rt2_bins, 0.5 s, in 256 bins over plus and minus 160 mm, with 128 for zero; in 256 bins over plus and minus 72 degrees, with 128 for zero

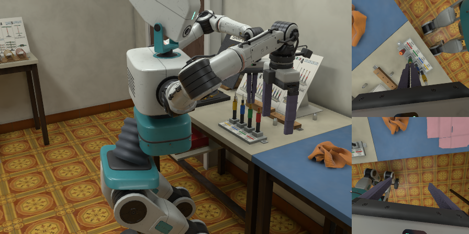R 306 -405 243, 0 0 -100, 0 -100 0, 128. L 413 13 150, 0 0 -100, -96 27 0, 4. Base. Camera -241 -1393 718, 22 90 -39, 97 -24 -2

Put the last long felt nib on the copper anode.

0 128 128 128 128 128 128 0 129 128 140 128 128 128 222 128 128 128
